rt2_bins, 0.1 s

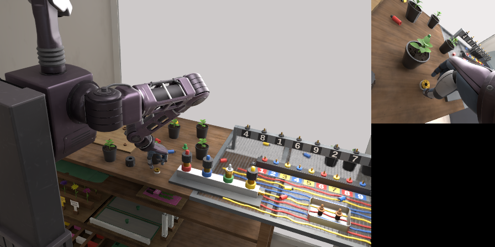R 397 -87 37, 0 0 -100, 93 -38 0, 22, tips 13 16 105, 12 64 106, 5 37 62, -9 34 55, -18 33 50. Base. Camera -483 -734 773, 77 46 -45, 53 -84 5

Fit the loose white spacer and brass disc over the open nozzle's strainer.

0 128 128 122 128 128 128 186 128 128 128 128 128 128 128 128 128 128 128 128 128 128 128 128 128 128
